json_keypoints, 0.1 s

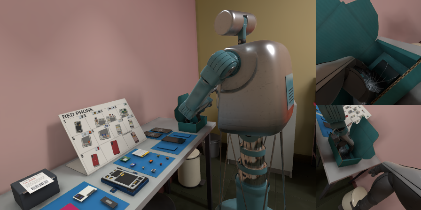R 390 -328 153, 0 0 -100, 81 59 0, 96, tips 15 -12 123, 21 106 124, 4 106 125. L 419 -66 16, 2 1 -100, -98 -18 -2, 63, tips 15 -6 125, 21 -84 125, 4 -84 125. Base. Camera -271 951 433, 71 -68 -19, -70 -70 -9
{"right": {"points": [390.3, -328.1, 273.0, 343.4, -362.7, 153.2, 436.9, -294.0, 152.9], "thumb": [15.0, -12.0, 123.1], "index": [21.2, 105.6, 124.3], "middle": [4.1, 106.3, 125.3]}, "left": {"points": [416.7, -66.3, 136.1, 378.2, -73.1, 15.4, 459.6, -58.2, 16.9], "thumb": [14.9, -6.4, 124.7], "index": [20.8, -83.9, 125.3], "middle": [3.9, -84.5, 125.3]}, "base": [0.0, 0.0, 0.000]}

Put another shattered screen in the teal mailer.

{"left": {"points": [415.3, -66.7, 135.2, 384.0, -72.1, 14.6, 450.8, -60.0, 15.8], "thumb": [15.9, -16.4, 124.7], "index": [20.8, -77.9, 125.3], "middle": [3.9, -80.5, 125.3]}, "base": [-0.1, 0.1, 0.000]}
